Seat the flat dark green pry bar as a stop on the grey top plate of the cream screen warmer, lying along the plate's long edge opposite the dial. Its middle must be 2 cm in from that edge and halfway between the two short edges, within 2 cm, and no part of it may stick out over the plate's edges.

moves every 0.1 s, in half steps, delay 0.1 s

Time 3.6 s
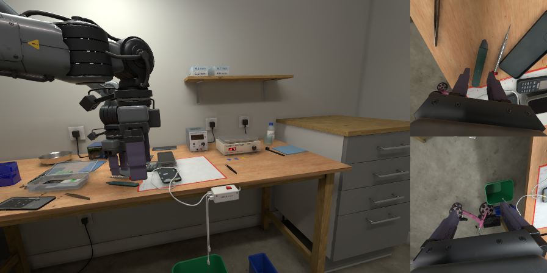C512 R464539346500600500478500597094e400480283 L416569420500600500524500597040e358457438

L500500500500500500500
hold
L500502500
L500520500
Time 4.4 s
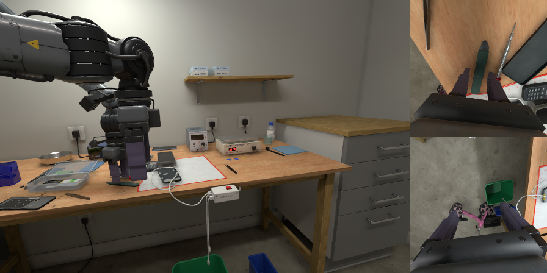C512 R464539346500600500478500597094e400480283 L415578419500600500525500597040e359460435

L500520500
L500510500
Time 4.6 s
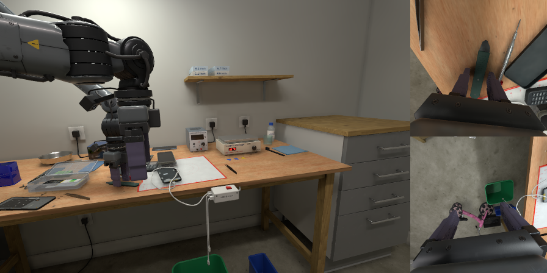C512 R464539346500600500478500597094e400480283 L416581420500600500525500597040e360462433

hold
hold
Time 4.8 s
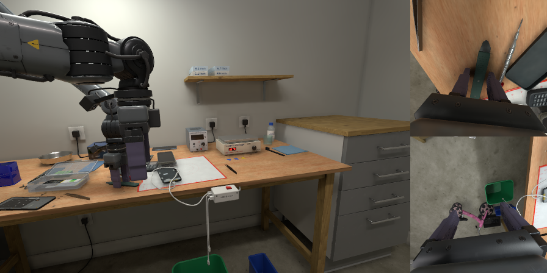C512 R464539346500600500477500597094e400480283 L416582419500600500525500597040e361463432

L500500500500500500460
hold
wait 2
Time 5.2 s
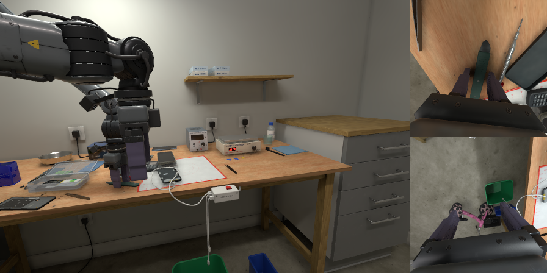C512 R464539346500600500478500597094e400480283 L416582419500600500525500597040e361463432

hold
hold
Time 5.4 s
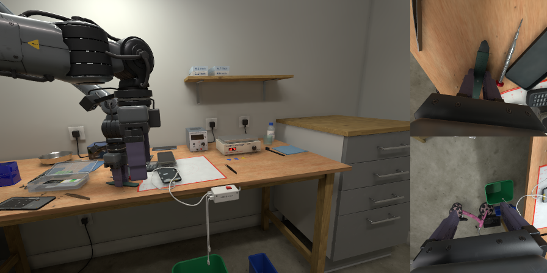C512 R464539346500600500477500597094e400480283 L416582419500600500525500597024e361463432

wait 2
L499478502
L498454503
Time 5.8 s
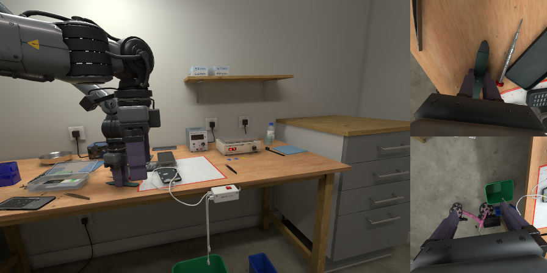C512 R464539346500600500477500597094e400480283 L416582419500600500525500597023e361463432

L495432516
L489418526e476448544
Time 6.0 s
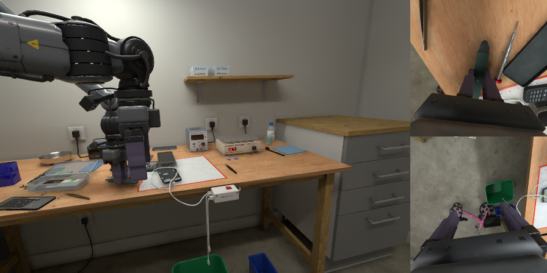C512 R464539346500600500478500597094e400480283 L415577420500600500525500597023e359461435

L481416542500492500500
L475426557500484500500
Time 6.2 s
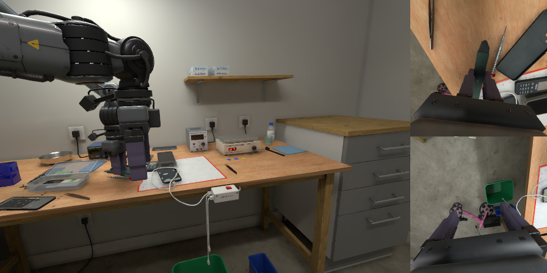C512 R464539346500600500477500597094e400480283 L414568422500600500525500597023e356455440

L468438567499478502500
L466446575499476502500
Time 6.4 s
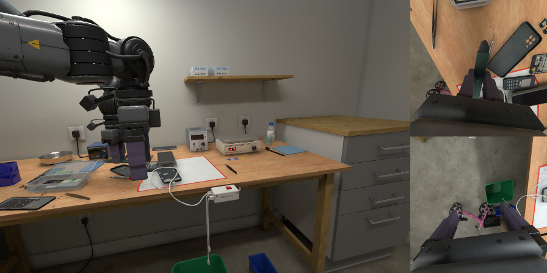C512 R464539346500600500477500597094e400480283 L412559429500600501519499598023e352449444

L464456579500476500500
L462462582500476500500
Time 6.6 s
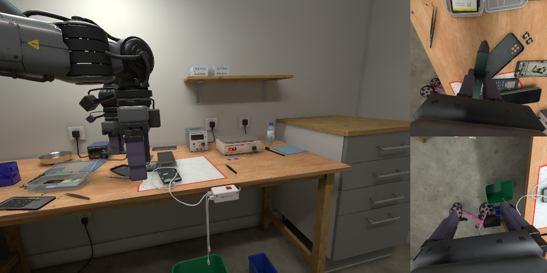C512 R464539346500600500477500597094e400480283 L408553437500600500510500599023e347444448

L461468584500476500500
L461476587500476500500
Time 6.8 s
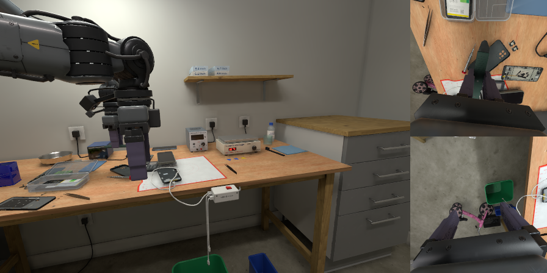C512 R464539346500600500477500597094e400480283 L404549446500600500501500600023e343439450

L464486581500476500500
L468492572500478500500
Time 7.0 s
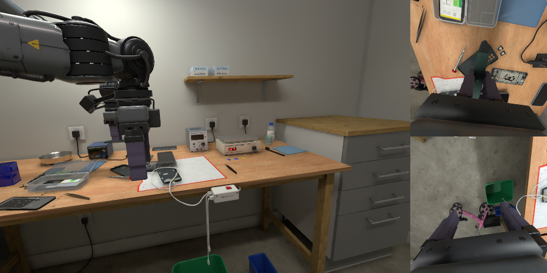C512 R464539346500600500477500597094e400480283 L399546455500600500492500600023e339435452

L476496551500484500500
L485500533500490500500
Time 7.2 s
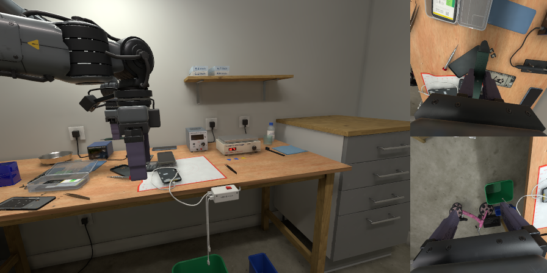C512 R464539346500600500477500597094e400480283 L396545463500600500483500599023e337433452

L492500516
L499500506
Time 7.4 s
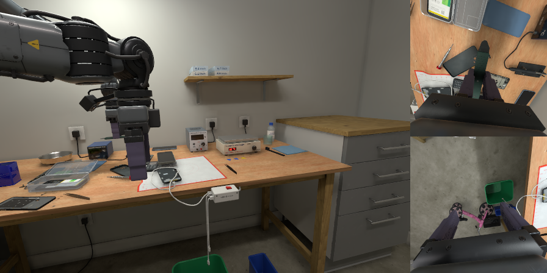C512 R464539346500600500477500597094e400480283 L394545467500600500479500598023e337432452

hold
hold
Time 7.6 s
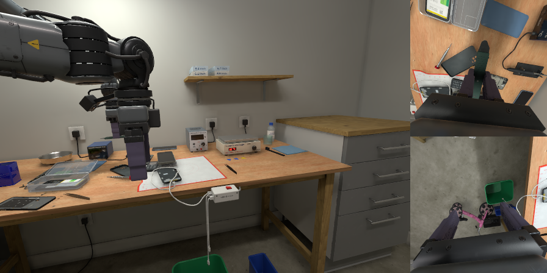C512 R464539346500600500477500597094e400480283 L394545468500600500479500598023e336432452

hold
B504500500
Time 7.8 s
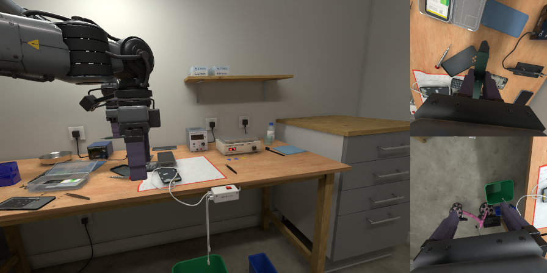C512 R464539346500600500477500597094e400480283 L394545468500600500479500598023e337432452

B510501500
B518503500
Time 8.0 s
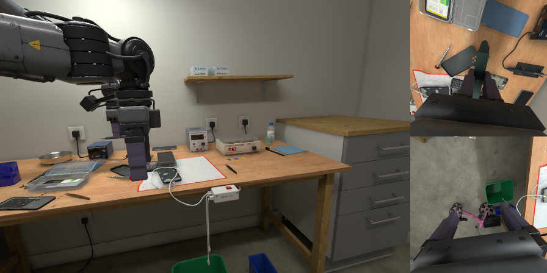C512 R464539346500600500477500597094e401480283 L395545468500600500479500598023e337432452

B525504500
B532504501
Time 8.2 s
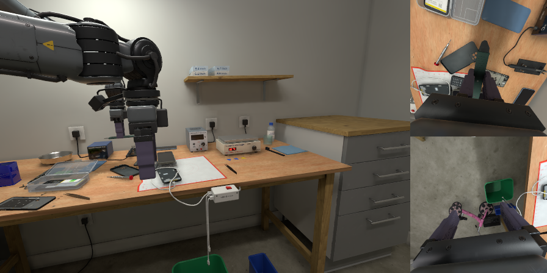C512 R469539348500600500477500597094e404480284 L399545470500600500479500598023e340432454

B538505501
B545506500
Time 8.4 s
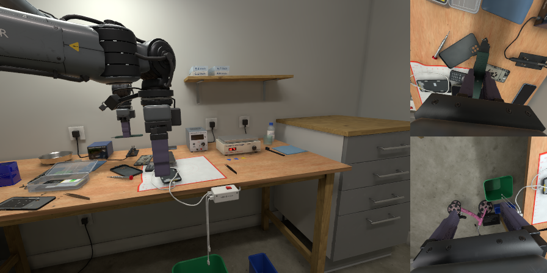C512 R476539351500600500477500597094e410480286 L406545473500600500479500598023e347432456

B550507500
B555507501
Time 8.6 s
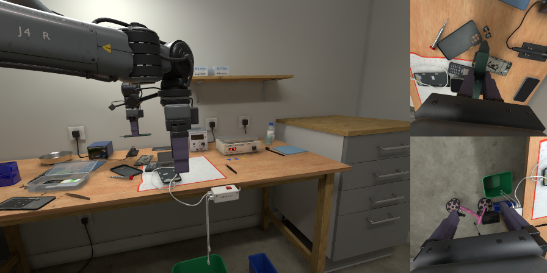C512 R485539355500600500477500597094e419480290 L415545476500600500479500598023e356432460

B559508501
B563508500
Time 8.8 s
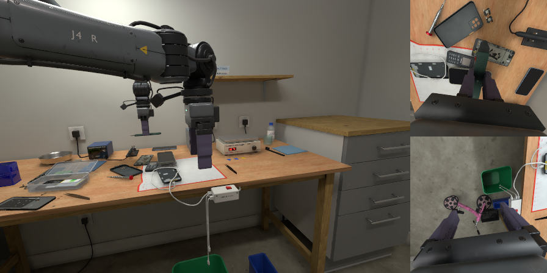C512 R497539359500600500477500597094e431480294 L427545481500600500479500598023e367432464

B566509500
B568509501
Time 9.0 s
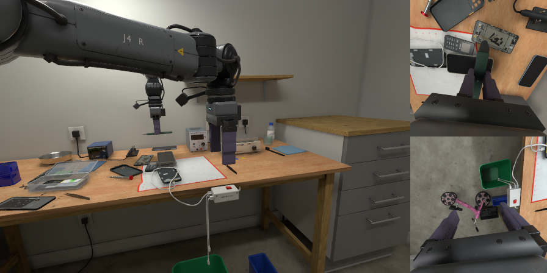C512 R511539364500600500477500597094e444480299 L441545486500600500479500598023e380432469

B569509501
B570509501
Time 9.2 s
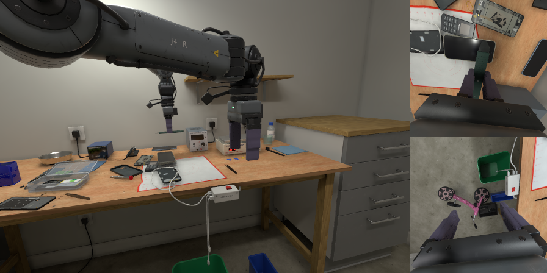C512 R525539370500600500477500597094e458480305 L455545491500600500478500598023e394432474

B571510501
B570510501
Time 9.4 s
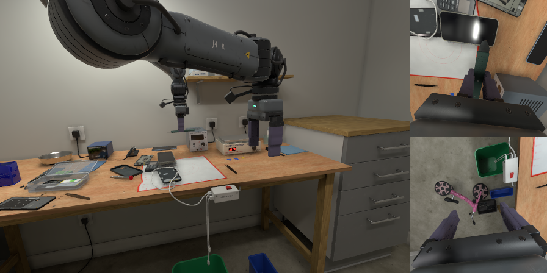C512 R540539376500600500477500597094e473480310 L469545497500600500478500598023e408432480

B568509500
B566509500
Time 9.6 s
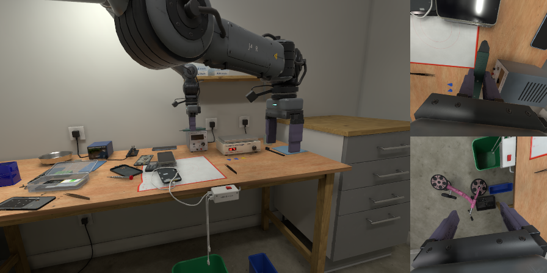C512 R554539382500600500477500597094e487480316 L484545503500600500478500598023e423432485

B563508501
B559508501
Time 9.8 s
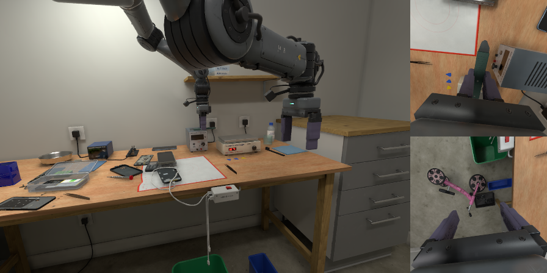C512 R568539387500600500477500597094e501480321 L497545508500600500478500598023e436432491

B554507501
B549507500
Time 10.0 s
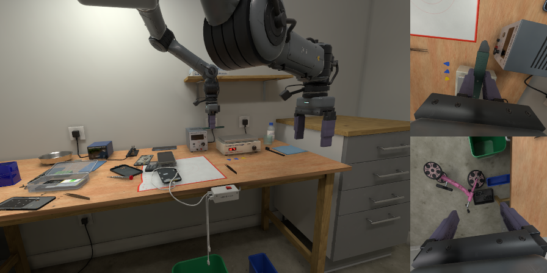C512 R580539392500600500477500597094e514480326 L509545513500600500478500598023e449432495

B544506500
B538505500
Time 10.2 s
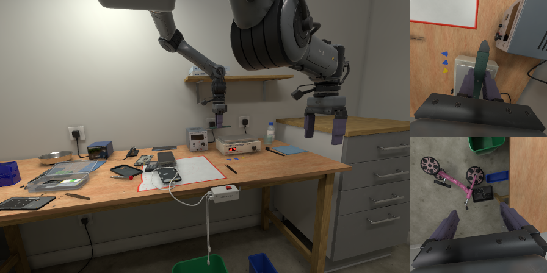C512 R590539395500600500477500597094e524480330 L519545516500600500478500598023e459432499

B532504501
B525503501
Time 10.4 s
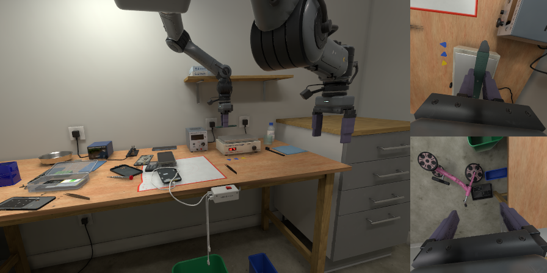C512 R597539398500600500477500597094e532480333 L526545519500600500478500598023e467432502

B517502500
B510502500
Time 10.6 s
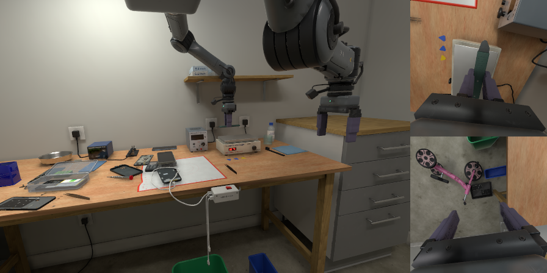C512 R602539400500600500476500597094e538480336 L531545521500600500478500598023e473432505

hold
hold
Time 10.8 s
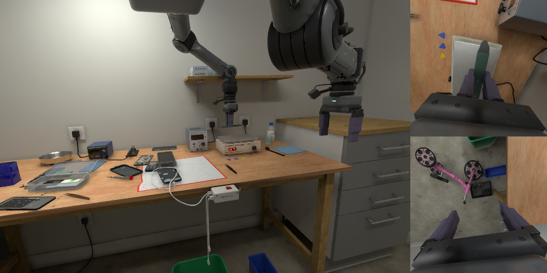C512 R603539401500600500476500597094e540480336 L532545522500600500478500598023e475432505

hold
hold
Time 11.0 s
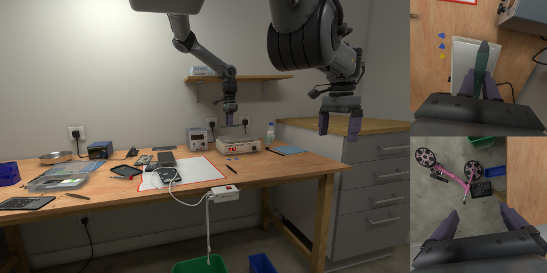C512 R603539401500600500476500597094e540480337 L532545522500600500478500598023e475432506

hold
hold
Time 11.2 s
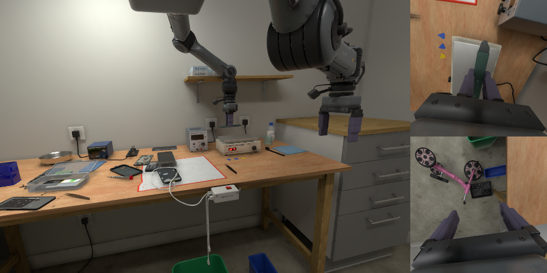C512 R603539401500600500476500597094e540480337 L532545522500600500478500598023e475432506

L515514514502500501500
L531530530504502500500
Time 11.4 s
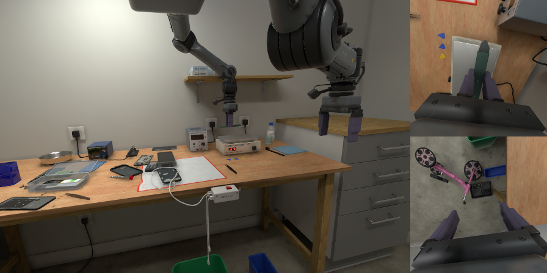C512 R603539401500600500476500597094e540480337 L532545522500600500478500598023e475432506

L537540535506502501500
L536542534
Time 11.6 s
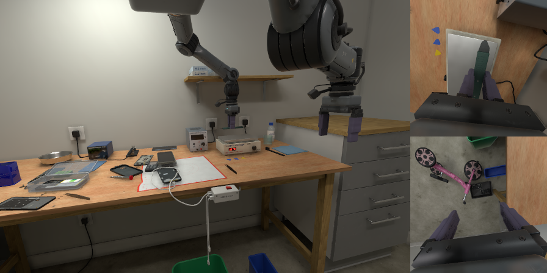C512 R603539401500600500476500597094e540480337 L536549526500600502479498598023e479436504

L525542525
L513540513
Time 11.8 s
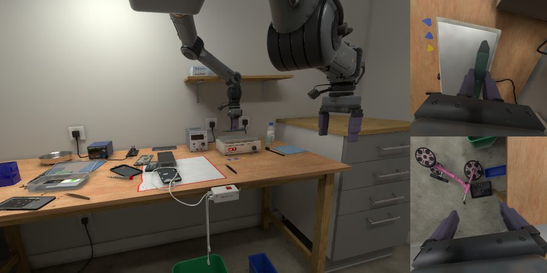C512 R603539401500600500476500597094e540480337 L540554529499600502479498598023e485441502

L501500503500500500500
hold
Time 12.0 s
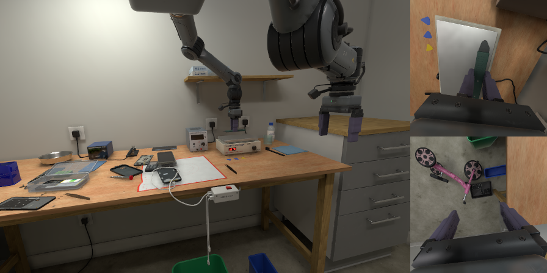C512 R603539401500600500476500597094e540480337 L539554529499600503479497598023e485442502

L503500499
hold
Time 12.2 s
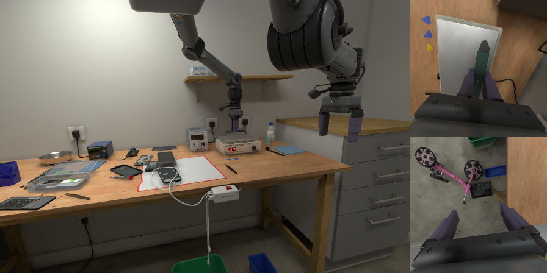C512 R603539401500600500476500597094e540480337 L540554529499600502479497598023e486442502

hold
L501506503507500500500
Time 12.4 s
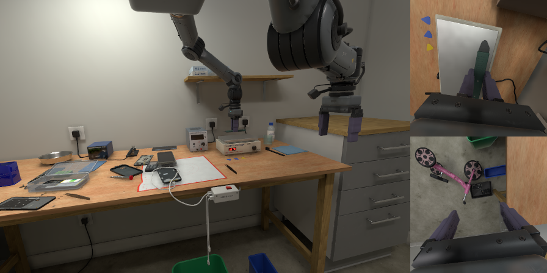C512 R603539401500600500476500597094e540480337 L540554529499600502479497598023e486442502

L503512507513500501500
L503518507511500502500
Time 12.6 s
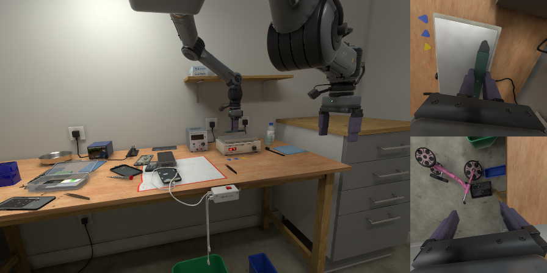C512 R603539401500600500476500597094e540480337 L540555530499600506479494598023e486442502

L506518506509498501500
L502516504
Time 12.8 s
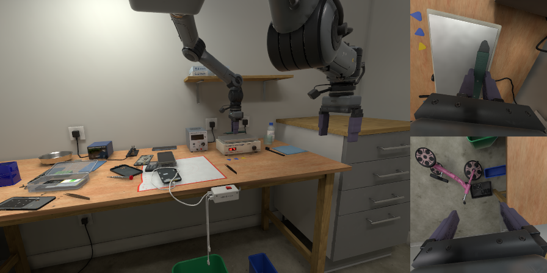C512 R603539401500600500476500597094e540480337 L541557530498600510479490597023e487444501

L502514501
L500510500
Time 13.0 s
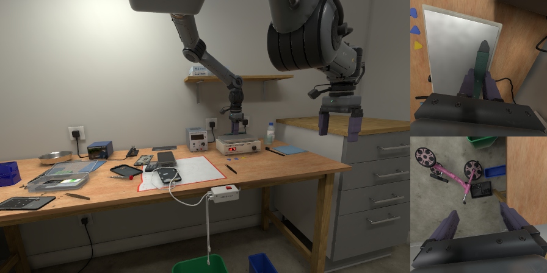C512 R603539401500600500476500597094e540480337 L541559530498599511478489597023e487445500

L500506500
hold
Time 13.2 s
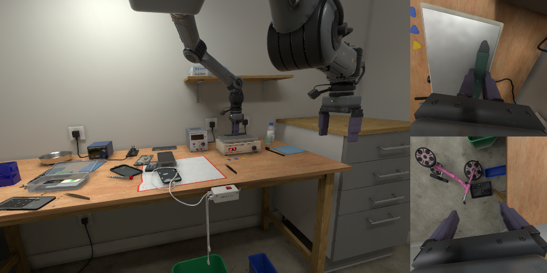C512 R603539401500600500476500597094e540480337 L541559530498599511478489597023e488445500

hold
hold
L499500502500500500521
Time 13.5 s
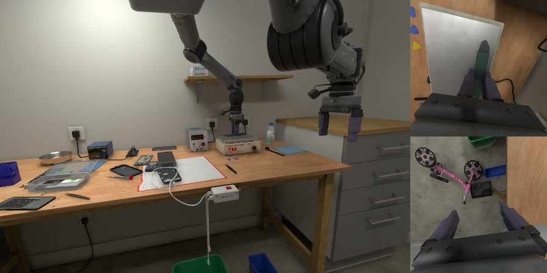C512 R603539401500600500476500597094e540480337 L541560530498599511478489597023e488446500

hold
hold
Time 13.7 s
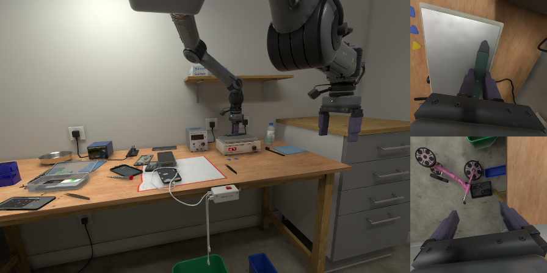C512 R603539401500600500476500597094e540480337 L541560531498599511478489597023e488446500

hold
hold
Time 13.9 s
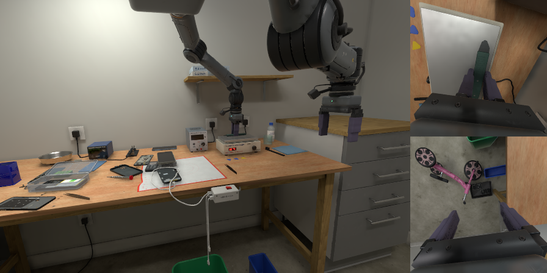C512 R603539401500600500476500597094e540480337 L541560531498599511478489597032e488446500

L501500498
L500490496500500500540
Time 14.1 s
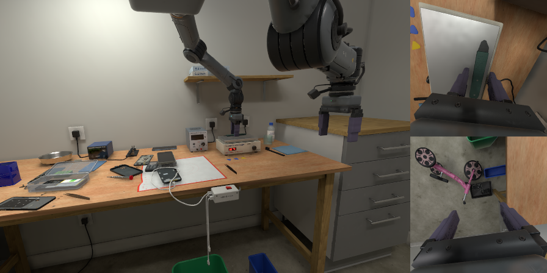C512 R603539401500600500476500597094e540480337 L541560531498599511478489597044e488446500

L500468493500500500540
L499450483500500500536
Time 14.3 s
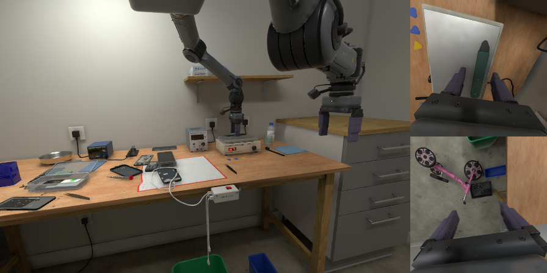C512 R603539401500600500476500597094e540480337 L541558530498599511478489597065e488445500

L497440463
L495442443
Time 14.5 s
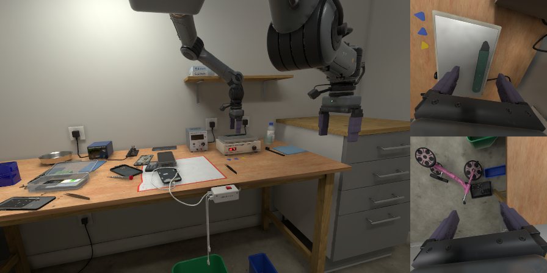C512 R603539401500600500476500597094e540480337 L541552527498599511478489597084e485442502

L493446430
L496458437
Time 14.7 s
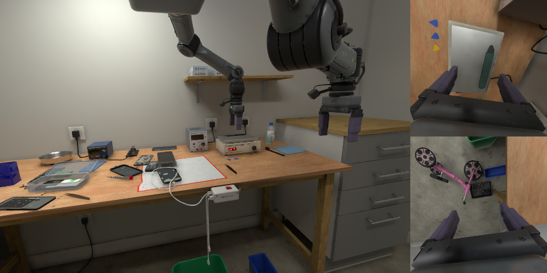C512 R603539401500600500476500597094e540480337 L540545521498599512478488597094e481437504

L497472456
L498486473
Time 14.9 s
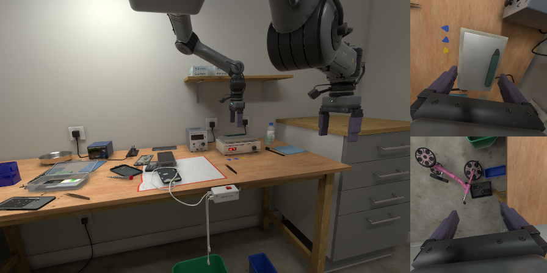C512 R603539401500600500476500597094e540480337 L540541514498599512478488597094e478434505

L499494490
hold
